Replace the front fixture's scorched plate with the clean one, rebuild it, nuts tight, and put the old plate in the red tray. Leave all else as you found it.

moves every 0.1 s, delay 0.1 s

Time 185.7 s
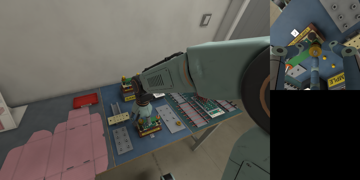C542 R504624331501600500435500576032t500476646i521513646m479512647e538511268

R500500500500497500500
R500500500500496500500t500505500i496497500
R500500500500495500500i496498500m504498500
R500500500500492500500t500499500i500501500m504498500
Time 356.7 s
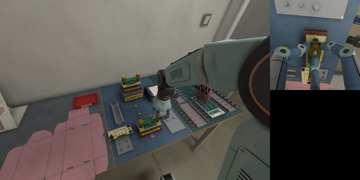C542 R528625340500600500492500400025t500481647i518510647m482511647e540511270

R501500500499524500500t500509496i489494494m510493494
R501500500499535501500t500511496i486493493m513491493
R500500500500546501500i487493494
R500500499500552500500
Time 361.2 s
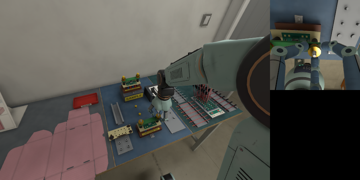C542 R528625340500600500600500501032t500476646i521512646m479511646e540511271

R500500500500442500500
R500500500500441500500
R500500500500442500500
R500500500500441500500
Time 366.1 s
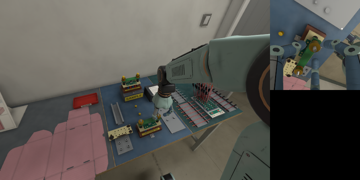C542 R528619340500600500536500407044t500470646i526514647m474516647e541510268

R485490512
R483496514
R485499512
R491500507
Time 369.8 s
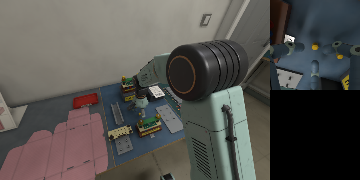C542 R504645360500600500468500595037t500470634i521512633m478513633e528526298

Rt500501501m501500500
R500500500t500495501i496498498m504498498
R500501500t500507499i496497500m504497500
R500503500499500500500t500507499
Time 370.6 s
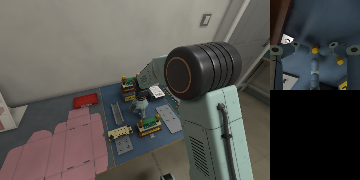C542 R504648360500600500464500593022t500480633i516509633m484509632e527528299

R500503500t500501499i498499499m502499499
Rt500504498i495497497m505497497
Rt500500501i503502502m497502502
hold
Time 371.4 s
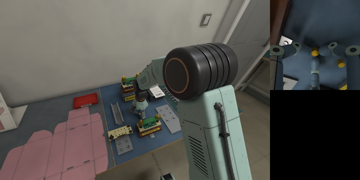C542 R503649360500600500464500593018t500483632i515508633m485509633e527528300

Rt500505500i495497500m505497500
Rt500505500i495497500m504497500
Rt500500499i499500499m501500499
Rt500502497i496498496m504498496
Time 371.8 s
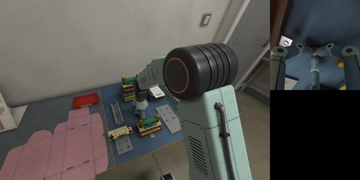C542 R503649360500600500464500593009t500488634i511506634m489506634e527528300

Rt500504496i494496494m506496494
Rt500504497i494497495m506497495
R500497500m506497496
R500493500
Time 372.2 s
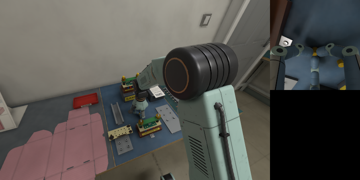C542 R503649360500600500464500593009t500487633i511506633m489506633e527528300

R500488500
R500482500
R501472499
R501462499
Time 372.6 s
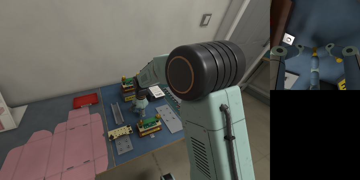C542 R503644360500600500464500593009t500487632i511506633m489506633e528526297

R503458497
R506458495
R509460492
R513462489
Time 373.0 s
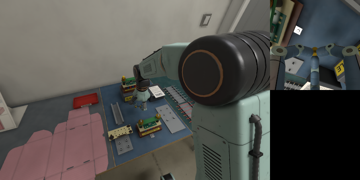C542 R505627359500600500464500593009t500487632i511506633m489506633e532520289

R518470485
R523479481
R527488477
R530496475
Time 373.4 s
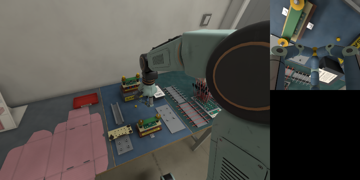C542 R513614353500600500464500593009t500487632i511506633m489506633e537514277

R530503475500499500500
R528508477
R520512484
R511513492
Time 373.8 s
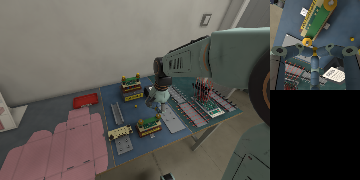C542 R525614342499600501463499593009t500487632i511506633m489506633e541510267

R504509497
hold
hold
hold
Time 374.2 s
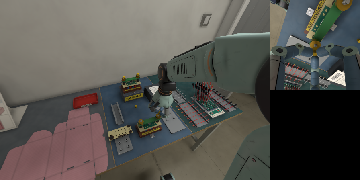C542 R528618340500600500463500593009t500487632i511506633m489506633e541510266

R500502501t500509494i488493490m512493490
R499504501t500515489i480489482m520489482
R499506501t500520484i475486474m525486474
R500507500
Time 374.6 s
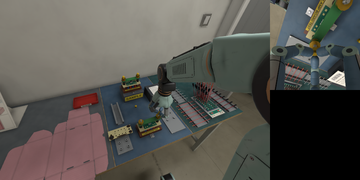C542 R528619340500600500463500593009t500488633i511506633m489506633e541510267

R501508500
R500508500
R500508500
R500508500
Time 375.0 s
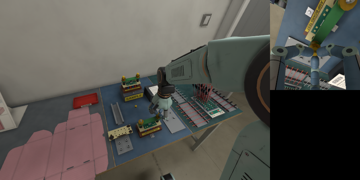C542 R528622340500600500463500593009t500488632i511506633m489507633e540511269

R500510500
R500512500
hold
hold
R500504500
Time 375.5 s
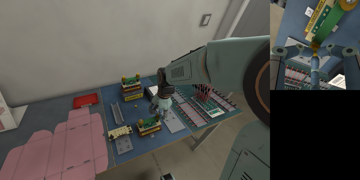C542 R528622341500600501463499593009t500488632i511507632m489507632e540511269

R500498500
R500497500
hold
hold
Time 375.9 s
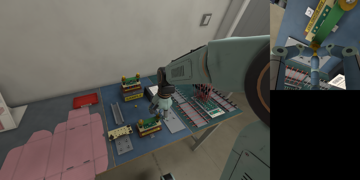C542 R528622340500600500463500593009t500488633i511506633m489507633e540511269

Rt500510492i485491488m515491488
Rt500499500i499500500m501500500
R500499500t500498500i502501500m498501500
R500497500t500496500i504502500m496502500
R500490500t500489500i510506500m490506500
R499483501i509505500
R494483506m494504500
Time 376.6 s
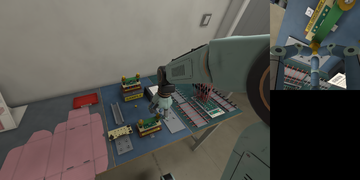C542 R528620340500600500463500593017t500484633i514508633m486508633e541510267

R488487514
R480493524
R473498532m500500499
R470501537
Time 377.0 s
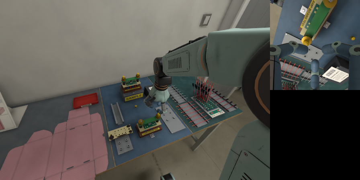C542 R523614346500600500463500593031t500476633i520512633m480512633e540511271

R469502538500500500500
R470505537
R472510534
R475518529i500500499
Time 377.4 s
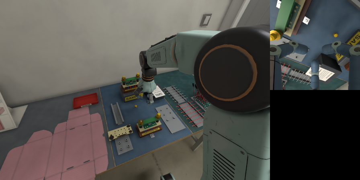C542 R510615362501600499463501593031t500476633i521512633m480512632e534518286

R478525526
R483534521
R487540516
R491543510
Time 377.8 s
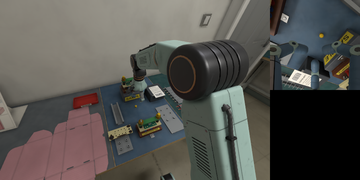C542 R500626373501600499463501593031t500476633i520512632m480512632e528527299

R495542506
R498533503
R500524501
R500512500
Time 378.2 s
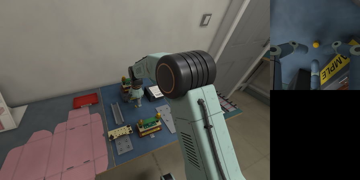C542 R497641376501600499463501593031t500476633i520512632m480512632e524535307

hold
hold
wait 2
R500503500t500505500i496498500m504497500
R499506500
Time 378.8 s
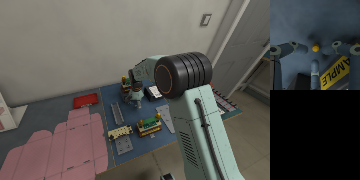C542 R497646377500600500463500593031t500476633i520512632m480512632e524536308

R499508501i496498500
R499508501t500501499i497498499m503499499
R500506500t500507496i490494494m510494494
R500503500t500501498i497498498m504498498
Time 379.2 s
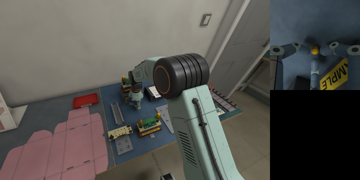C542 R497649377500600500463500593022t500481633i516510632m484509632e523538309

Rt500506496i491495494m509495494
Rt500497503i504502504m495503504
Rm495503504
hold
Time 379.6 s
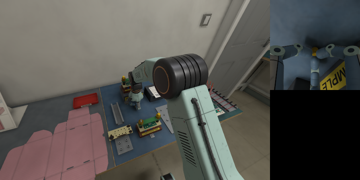C542 R497649377500600500463500593008t500486629i509506628m491505628e523538310

Rt500504501i497498502m502498502
Rt500506500i496498500m504498500
Rt500506500i495497500
Rt500505500i495497500m505497500
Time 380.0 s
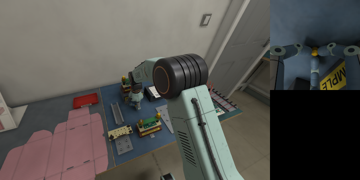C542 R497649377500600500463500593012t500486633i512507633m487507633e523538310

Rt500500499i499500500m501500500
Rt500502498i497498497m503498497
Rt500504496i494497494m506497494
Rm506497495
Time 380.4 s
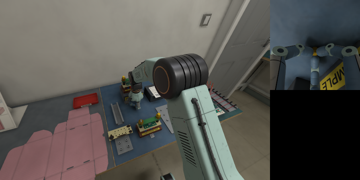C542 R497649377500600500463500593009t500488633i511506634m489507633e523538310

hold
R500497500
R500493500
R500487500
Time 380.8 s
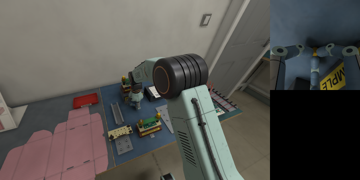C542 R497649377500600500463500593009t500488632i511506633m489507633e523538309

R500482499
R500471499
R501462497
R501458493
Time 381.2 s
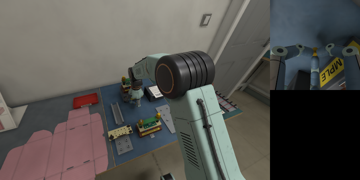C542 R497640377500600500463500593009t500488632i511506633m489507633e525534306

R501458489
R502460483
R504465477
R505472471
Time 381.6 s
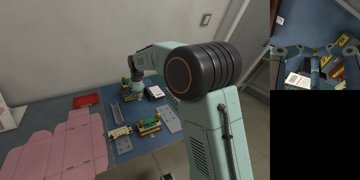C542 R498623372500600500463500593009t500488632i511506633m489507633e528526297

R505479465
R505488460
R506494457
R507498456
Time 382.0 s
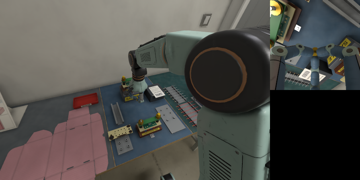C542 R500613357500600501463499593009t500488632i511506633m489507633e532517283

R506500457
R506504457
R505507462
R504511474
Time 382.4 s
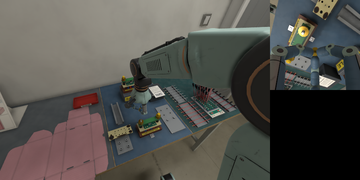C542 R503613339500600501463499593009t500488632i511506633m489507633e538511269

R502514487
R500510495
hold
hold
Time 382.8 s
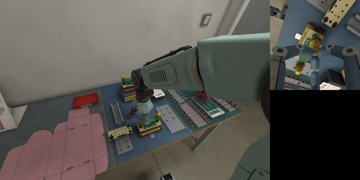C542 R504618331500600500463500593009t500488632i511506633m489507633e540510265

hold
R500502500t500505497i491495494m509495494
R500504500t500511492i484491486m516491486
R500506500t500518486i476487476m524486476
